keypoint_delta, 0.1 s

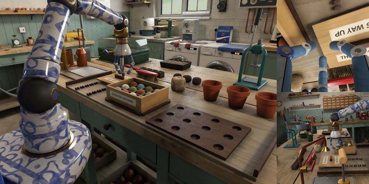R -82 283 1016, 2 100 -2, 6 2 100, 32, tips 0 -24 146, 21 12 146, -21 12 146. Base. Camera 386, -1 36 93, 100 2 0

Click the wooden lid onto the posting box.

R488507541481501502516500504t500500500i500500500m500500500 B500500500
